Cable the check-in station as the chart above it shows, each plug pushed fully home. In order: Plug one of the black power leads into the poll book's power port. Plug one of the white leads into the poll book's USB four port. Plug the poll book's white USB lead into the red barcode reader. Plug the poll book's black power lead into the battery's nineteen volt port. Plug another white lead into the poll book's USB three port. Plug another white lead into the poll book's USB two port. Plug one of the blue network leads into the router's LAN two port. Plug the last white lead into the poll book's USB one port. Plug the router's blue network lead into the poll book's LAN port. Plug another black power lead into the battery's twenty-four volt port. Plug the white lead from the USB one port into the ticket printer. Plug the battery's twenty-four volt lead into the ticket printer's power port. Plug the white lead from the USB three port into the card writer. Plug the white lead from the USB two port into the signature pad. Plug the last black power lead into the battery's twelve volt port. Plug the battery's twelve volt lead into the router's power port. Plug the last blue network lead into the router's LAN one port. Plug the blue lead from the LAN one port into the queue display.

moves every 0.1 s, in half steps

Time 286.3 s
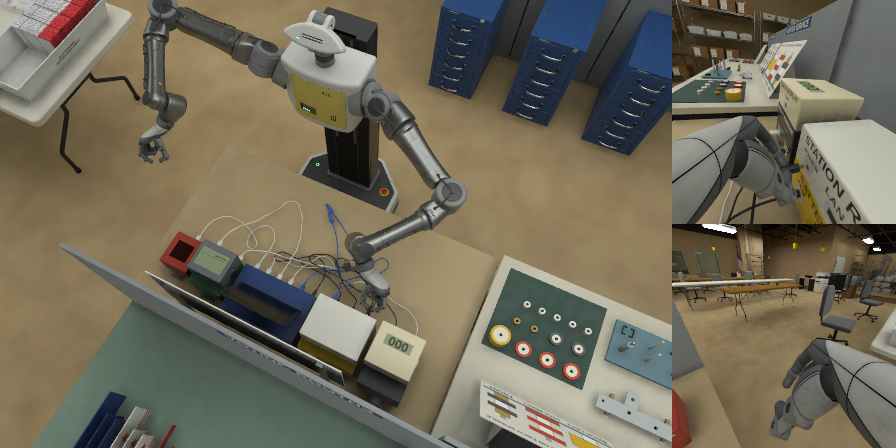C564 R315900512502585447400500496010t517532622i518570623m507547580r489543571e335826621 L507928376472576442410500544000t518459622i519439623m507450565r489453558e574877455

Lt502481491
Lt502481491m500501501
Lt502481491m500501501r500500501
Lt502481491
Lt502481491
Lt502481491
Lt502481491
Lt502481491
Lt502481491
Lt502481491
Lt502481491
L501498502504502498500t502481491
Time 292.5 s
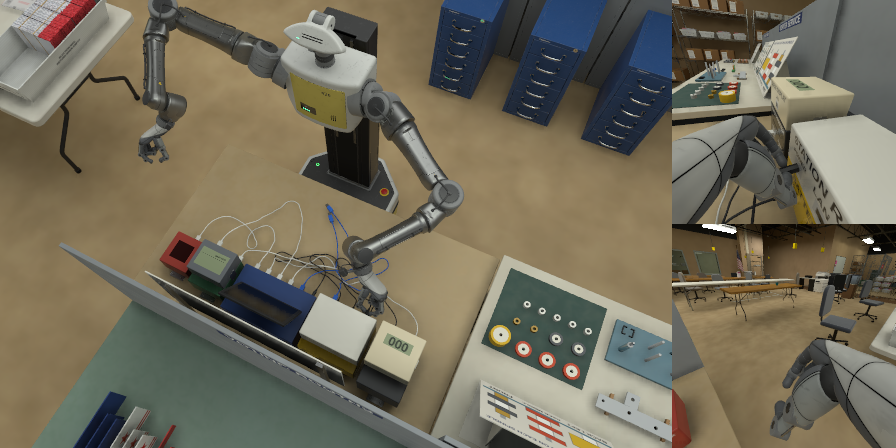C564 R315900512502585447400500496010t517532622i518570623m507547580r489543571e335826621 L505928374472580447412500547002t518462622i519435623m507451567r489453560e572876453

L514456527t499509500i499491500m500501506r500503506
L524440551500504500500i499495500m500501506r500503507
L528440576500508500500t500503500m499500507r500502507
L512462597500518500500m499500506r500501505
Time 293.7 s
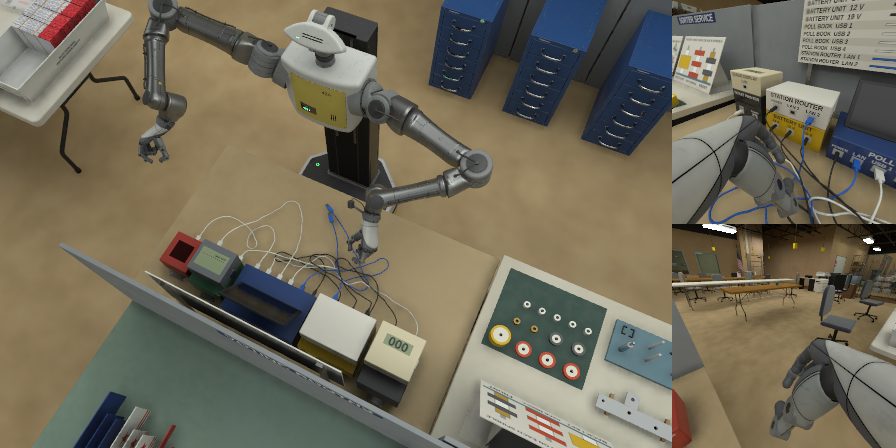C564 R316900512502585447400500496010t517532622i518570623m507547580r489543571e335826621 L492926427442579482471500596012t516469622i518429623m507453580r489457571e595860470

L468520564501560502500
L471522560500562504500
L472522555500560504500
L476524553501560502500
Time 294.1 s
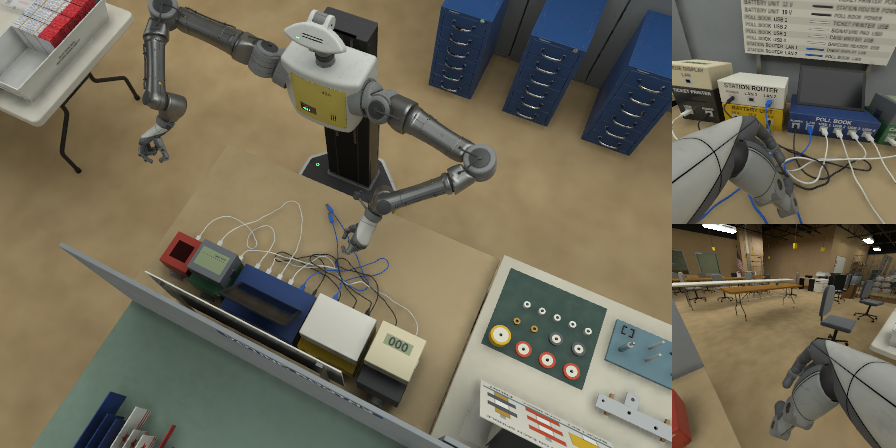C564 R316900512502585447400500496010t517532622i518570623m507547580r489543571e335826621 L485930441439579508514500599012t516469622i518429623m507453580r489457571e598857474

L475524551501560502500
L481516537502548504500
L491508521502528504500
L496506513501518502500
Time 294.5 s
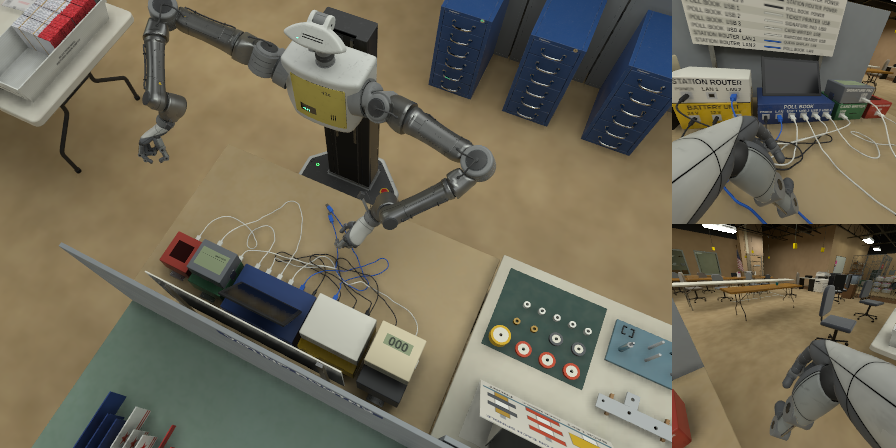C564 R315900512502585447400500496010t517532622i518570623m507547580r489543571e335826621 L482934448443578526542500591012t516469622i518429623m507453580r489457571e596854472

L496506513501514502500
L495504512501514502500
L494504514500514500500
L493506513500514500500
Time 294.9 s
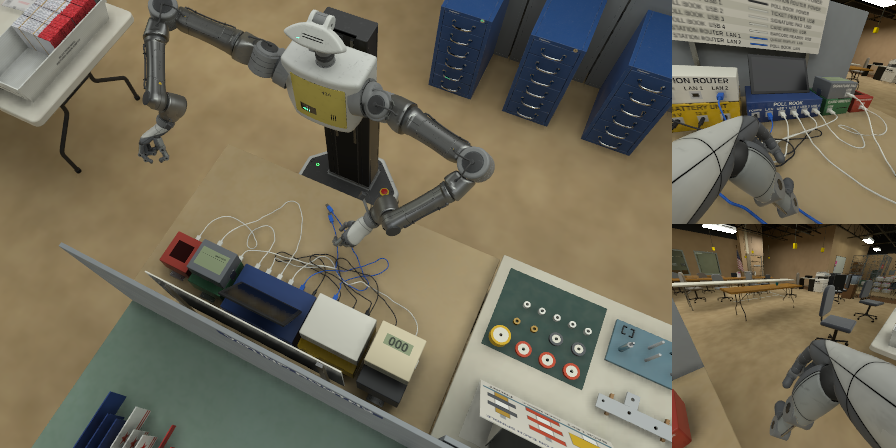C564 R316900512502585447400500496010t517532622i518570623m507547580r489543571e335826621 L480935450446578532551500586012t516469622i518429623m507453580r489457571e593852469

L490508514501514502500
L492506511501514502500
L496506513501518502500
L496510518500526500500
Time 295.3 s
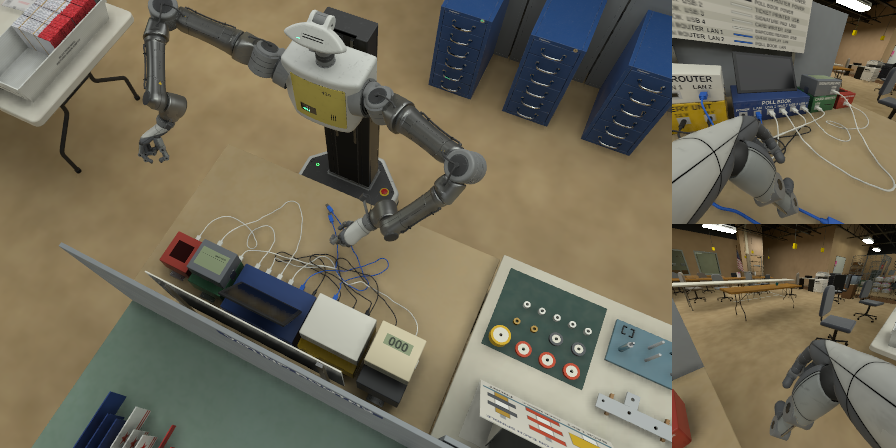C564 R316900512502585447400500496010t517532622i518570623m507547580r489543571e335826621 L479937453449577539561501579012t516469622i518429623m507453580r489457571e582840461

L492514524499530498500
L492516527501534497500e418466459
L488520533502544499500
L485524537502552499500
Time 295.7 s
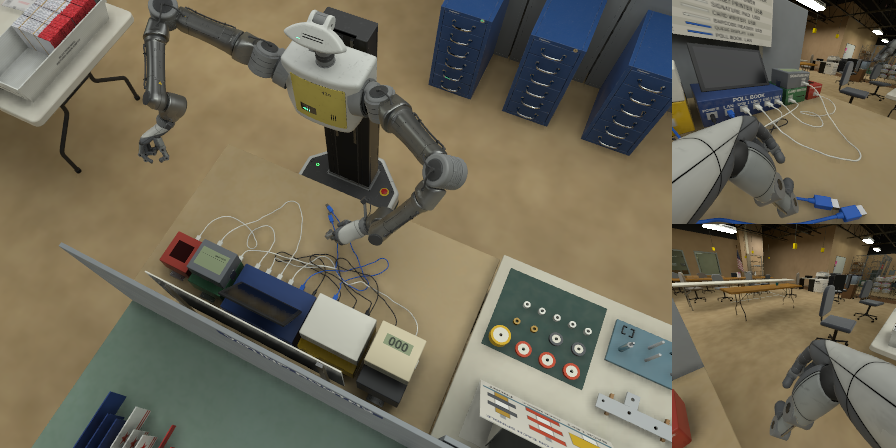C564 R316900512502585447400500496010t517532622i518570623m507547580r489543571e335826621 L477940459462577552581501559012t516469622i518429623m507453580r489457571e565832452

L484524535502552499500
L485522532501544497500
L487522536499528498500
L490522537500514500500
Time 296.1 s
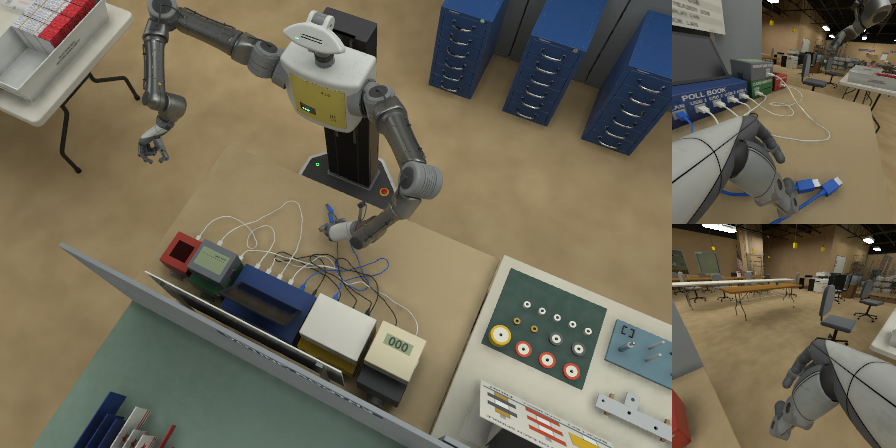C564 R315900512502585447400500496010t517532622i518570623m507547580r489543571e335826621 L474946467478577560594500535012t516469622i518429623m507453580r489457571e547831445

L497514524
hold
hold
hold
hold
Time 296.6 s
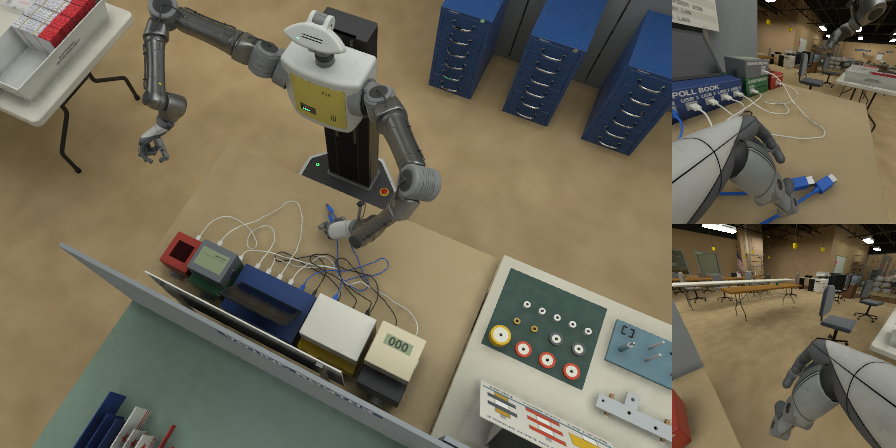C564 R315900512502585447400500496010t517532622i518570623m507547580r489543571e335826621 L474947469478576561594500534012t516469622i518429623m507453580r489457571e546834445

L497514520500506500500
L492526536500510500500
L494528528500508500500
L498522510
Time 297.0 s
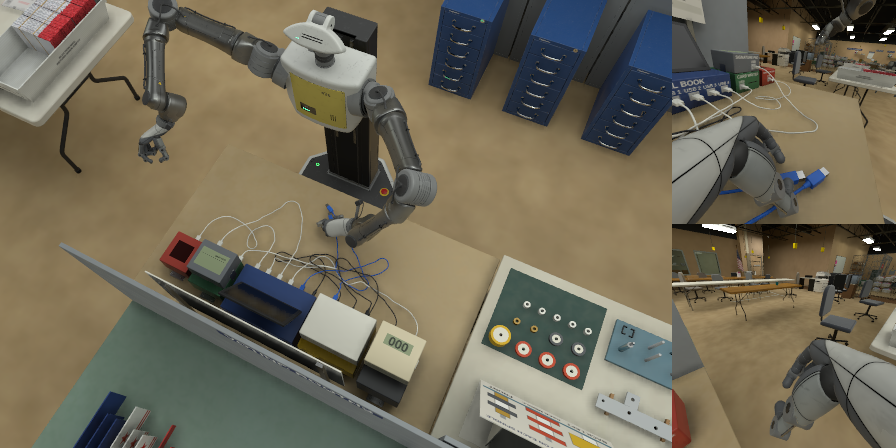C564 R315900512502585447400500496010t517532622i518570623m507547580r489543571e335826621 L473952474482576562596500529012t516469622i518429623m507453580r489457571e543838443

L501514502498500501500
L500504500498498501500
L498500501500496500500
L497500499500496500500
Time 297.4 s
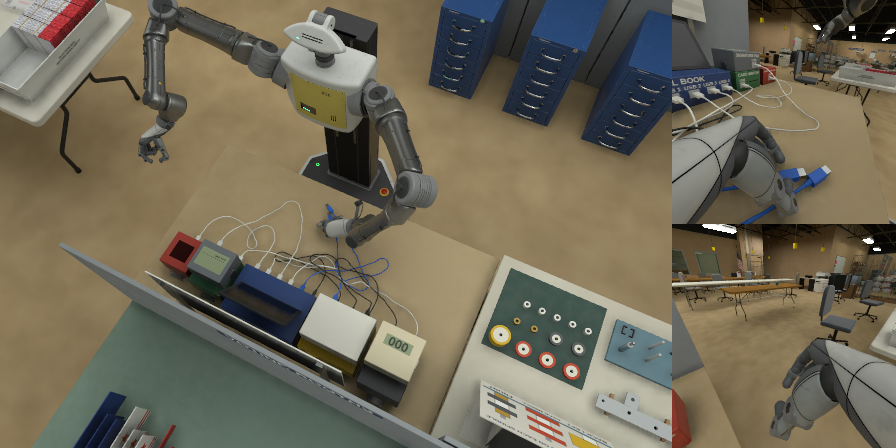C564 R315900512502585447400500496010t517532622i518570623m507547580r489543571e335826621 L472953474481577561595500530012t516469622i518429623m507453580r489457571e543840443

L497504499
L500508500
hold
L504502503
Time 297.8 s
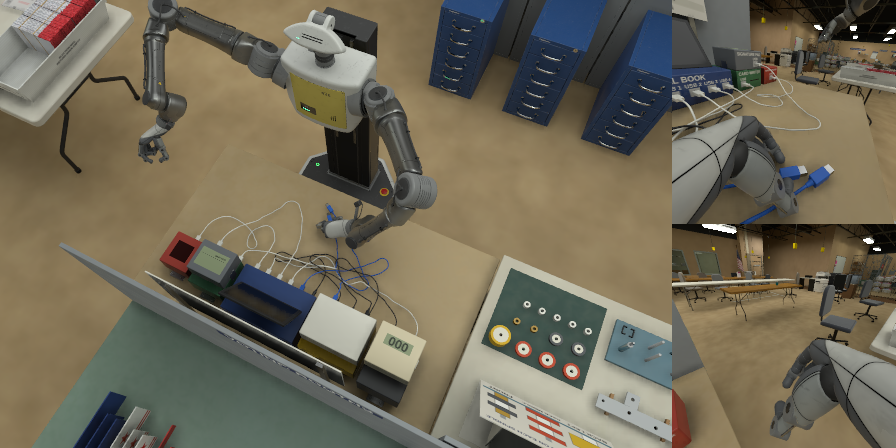C564 R315900512502585447400500496010t517532622i518570623m507547580r489543571e335826621 L472954473480577561595500531012t516469622i518429623m507453580r489457571e543842442

Li500501500
hold
Lt500499500
L501502502t501496500i501504500
hold
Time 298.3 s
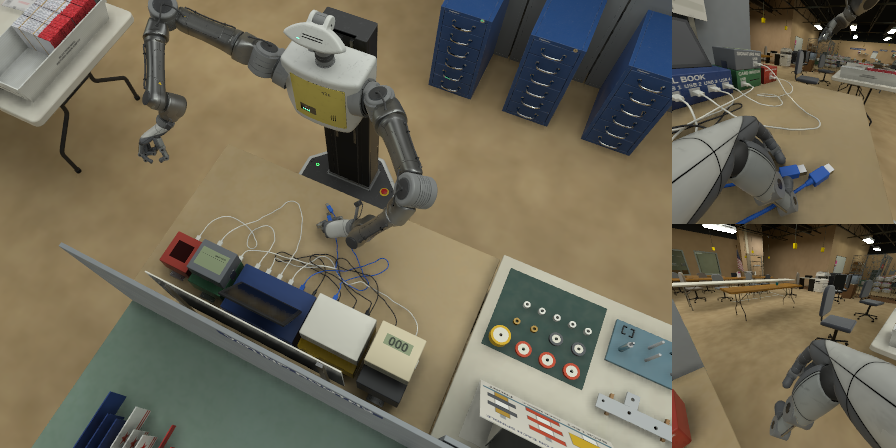C564 R315900512502585447400500496010t517532622i518570623m507547580r489543571e335826621 L472955473480577561595500531008t517467622i518431623m507453580r489457571e544842442

Lt500496500i500504500
L502502499t501496500i500504500
Lt501496500i500504500
Lt501496500i501505500
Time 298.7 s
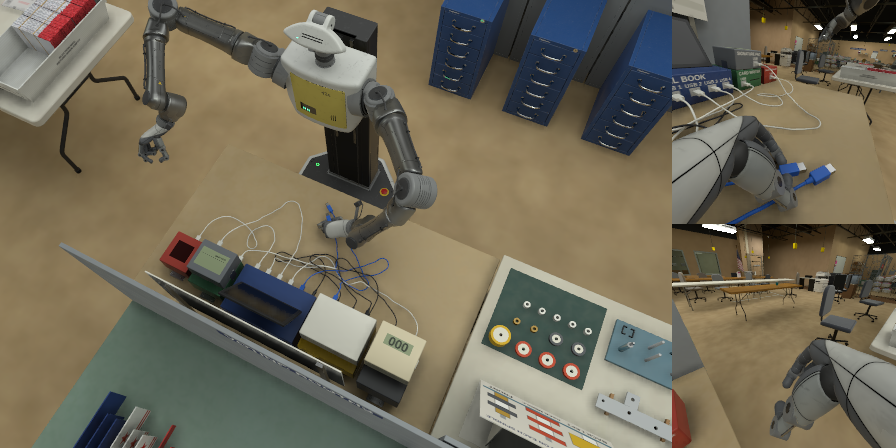C564 R315900512502585447400500496010t517532622i518570623m507547580r489543571e335826621 L472955473480577561595500531003t517464622i519435624m507453580r489457571e543842442

L501502502t500498500i500502499
Lt501493498i501507497m500500498r500500498
L501498502t501486495i502514493m500500496r500500497
L500484500500496500500t503474488i505524485r500500497
